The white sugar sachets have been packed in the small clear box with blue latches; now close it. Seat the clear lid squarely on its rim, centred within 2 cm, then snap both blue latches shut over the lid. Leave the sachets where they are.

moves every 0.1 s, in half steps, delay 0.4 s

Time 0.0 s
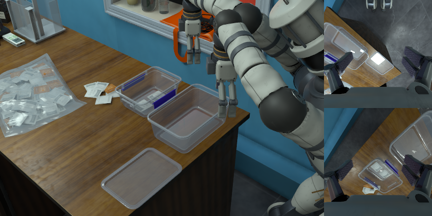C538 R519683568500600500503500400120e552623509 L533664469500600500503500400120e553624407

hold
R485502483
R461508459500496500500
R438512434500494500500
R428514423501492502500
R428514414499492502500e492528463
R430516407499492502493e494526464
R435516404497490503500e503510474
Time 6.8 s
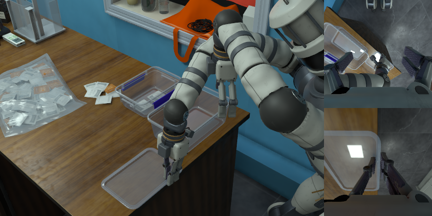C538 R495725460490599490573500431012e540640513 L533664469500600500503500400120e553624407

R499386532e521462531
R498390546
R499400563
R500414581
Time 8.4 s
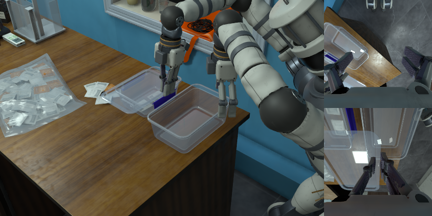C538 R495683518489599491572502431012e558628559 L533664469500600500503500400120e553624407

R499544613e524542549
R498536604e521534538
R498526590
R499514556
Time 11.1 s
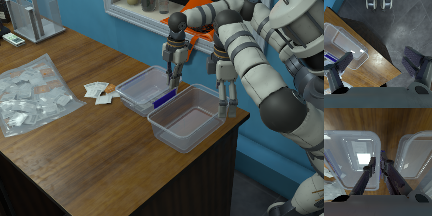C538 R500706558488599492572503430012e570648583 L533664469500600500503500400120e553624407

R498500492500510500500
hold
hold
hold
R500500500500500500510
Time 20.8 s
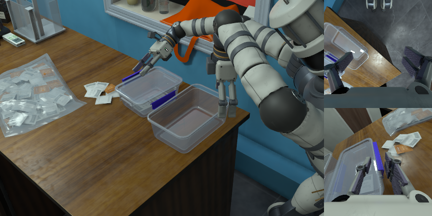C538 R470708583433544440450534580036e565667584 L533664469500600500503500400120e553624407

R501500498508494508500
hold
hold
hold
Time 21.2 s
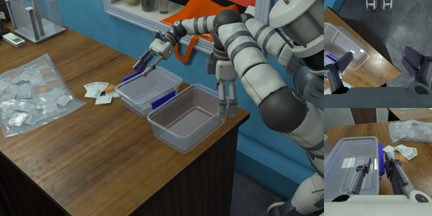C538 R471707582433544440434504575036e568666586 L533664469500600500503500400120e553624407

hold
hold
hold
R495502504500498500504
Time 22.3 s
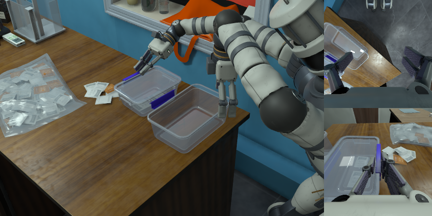C538 R470706583435543438431500573015e563668582 L533664469500600500503500400120e553624407

hold
R498500501502500499510
R498500501502500499516
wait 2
R500498500
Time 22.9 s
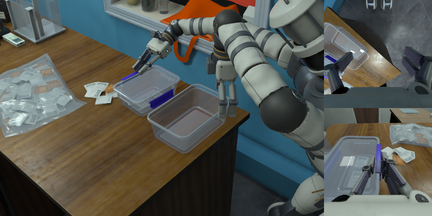C538 R469706583435543438431500573015e562669582 L533664469500600500503500400120e553624407

R500494500
R499472504504496505500
R501450504512492513517
R509444495524482526500
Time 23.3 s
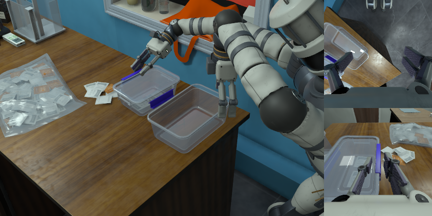C538 R469706583435544438431500573031e562668582 L533664469500600500503500400120e553624407

R523454485536476538530
R537466475542470546500
R545470467543468548539
R553474460545468548500
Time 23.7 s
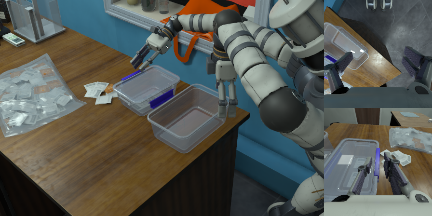C538 R469700584434543438429492570031e562666582 L533664469500600500503500400120e553624407

R558478455544468546506
R565482450543468548500
R568486447542466546500
R574492444542466546500
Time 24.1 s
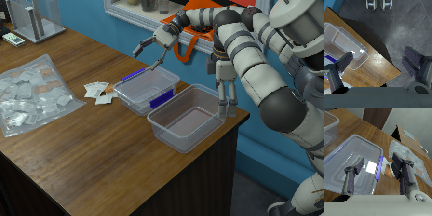C538 R477693578434541437427448544073e579661591 L533664469500600500503500400120e553624407

R577498443544466546500
R578506445542468546500e573554507
R573516448542468544500e565546500
R556536461533474534500e551532498
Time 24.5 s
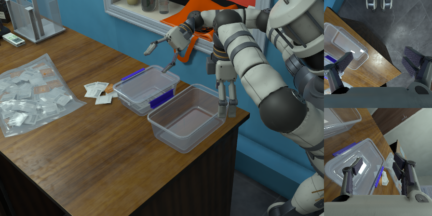C538 R490690567434539435443418509080e595669596 L533664469500600500503500400120e553624407

R537548477524482525500
R518536491512490511500
R508518498
hold
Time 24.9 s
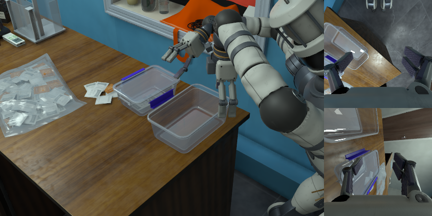C538 R504693557436538433471407476080e608678596 L533664469500600500503500400120e553624407

hold
hold
R500500500500500500500
hold
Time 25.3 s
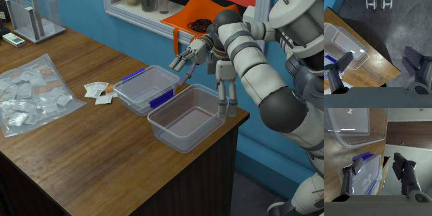C538 R506697556436538433477407470080e610680596 L533664469500600500503500400120e553624407

hold
R502530501501500502500
R503560503
R494576500502500501500
R478566496
R468548488
R463530486
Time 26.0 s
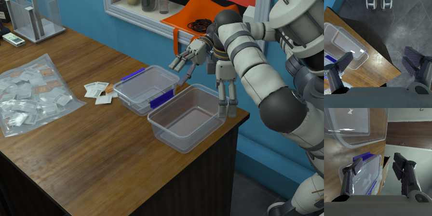C538 R506701556436537433478407470080e611681596 L533664469500600500503500400120e553624407

R467514486
R476504488
R490494488
R501490489498502499500
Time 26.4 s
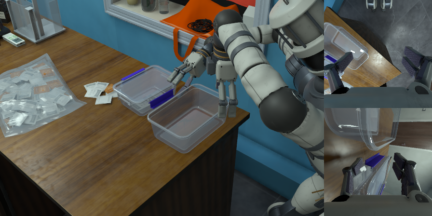C538 R502712555436538433478407469080e604678596 L533664469500600500503500400120e553624407

R509486489495500497500
R511486487495500495500
R509482489496500495500
R509482489
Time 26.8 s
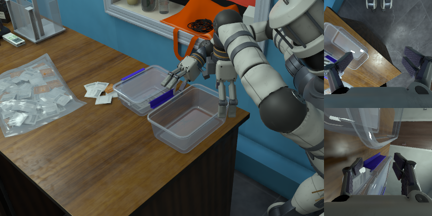C538 R498713553436538433478408469080e601675596 L533664469500600500503500400120e553624407

R507480494
R505478495
R503478497
R501480498
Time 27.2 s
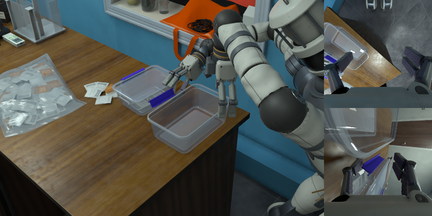C538 R500710550437538432475407472080e603676596 L533664469500600500503500400120e553624407

R500484500
R498482501
R505466495505496505500
R513448486512492513495
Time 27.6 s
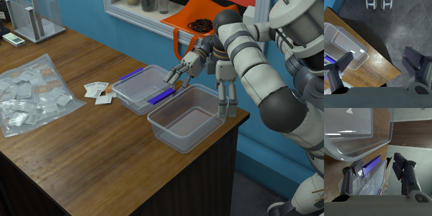C538 R501706549437538432475407472080e604677596 L533664469500600500503500400120e553624407

R516450483527484528500
R517466485540476539491
R511482488548472545500
R509488493549470549490e504496501
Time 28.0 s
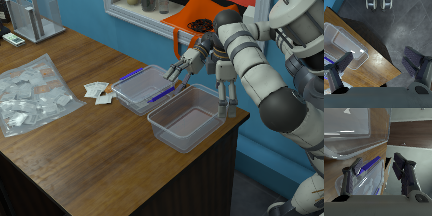C538 R501702549437538432476408471080e604677596 L533664469500600500503500400120e553624407

R505494496549470549500e502490501
R502498501548470547497
R497502505548472547500
R492504508548472547500
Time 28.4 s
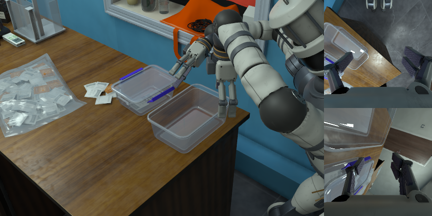C538 R504694546438540433507417444068e606678596 L533664469500600500503500400120e553624407

R490508509548472547500
R489508512551472548500
R485512515549472549500
R484514517549472549500
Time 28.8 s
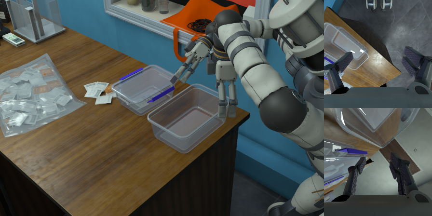C538 R505694546438542434539443427064e606677596 L533664469500600500503500400120e553624407

R480520518548472547500
R479524521550472546500
R479538521545476541500
R480548518537480535494
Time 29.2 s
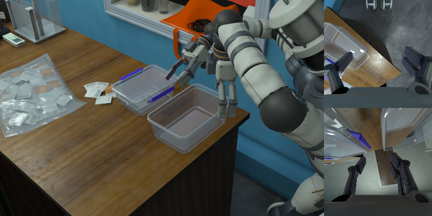C538 R502696549436544436567491426064e605677596 L533664469500600500503500400120e553624407

R485550515522488521500
R491542511511494509473
R497526505
hold
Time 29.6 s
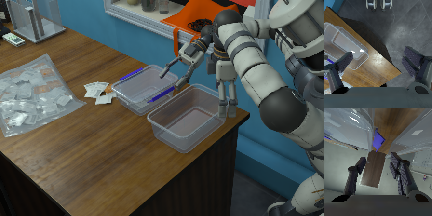C538 R498702553434544439575533443064e602675596 L533664469500600500503500400120e553624407

hold
R501508502496504495500
R499504502482512482500
R497500505468522467500
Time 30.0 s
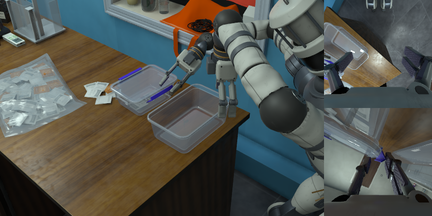C538 R496708554434543439575543450037e601675596 L533664469500600500503500400120e553624407

R496498507459526459500
R496500509462526461473
R496502507470520469500
R497506505479514477500
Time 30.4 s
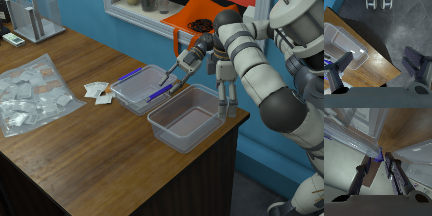C538 R496707554433543439574536443037e601675596 L533664469500600500503500400120e553624407

hold
R501508502
R501506502499502496495
hold
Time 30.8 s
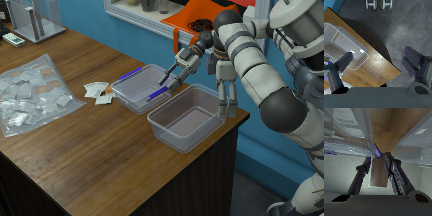C538 R495705556433543439569505428028e600674596 L533664469500600500503500400120e553624407

hold
hold
R501504502501500498510
R501502502501500498507
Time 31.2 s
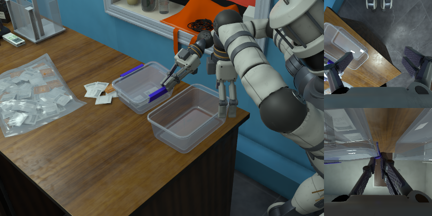C538 R495706556433543439568501427013e600674596 L533664469500600500503500400120e553624407

R502498499
R502494499499500498517
R502492499
R500490500499500498523
R500488500
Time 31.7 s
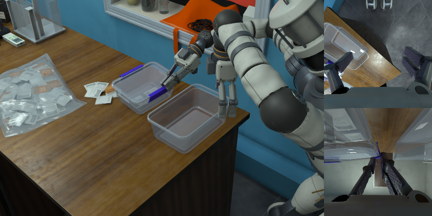C538 R495705556433543439568501426023e600674596 L533664469500600500503500400120e553624407

R499490498
R500494500
hold
hold
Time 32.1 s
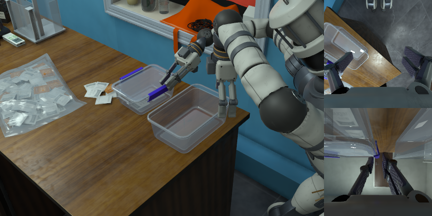C538 R495704556434544439568500426042e600674596 L533664469500600500503500400120e553624407

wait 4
R491504507505494505500
R487510512509490510500
R488516510508490508500
R495520504
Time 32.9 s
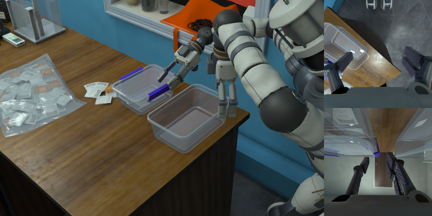C538 R495703556434544439568500426046e600674596 L533664469500600500503500400120e553624407

R500516500
R500510500499502498464
R499504502495504495500
R499500502492506492500
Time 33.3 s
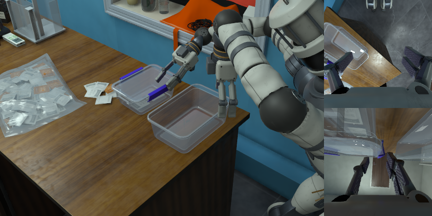C538 R493705557435544438571506430046e597672596 L533664469500600500503500400120e553624407

R498500501492506494500
R498500501497502497500
hold
R500502500
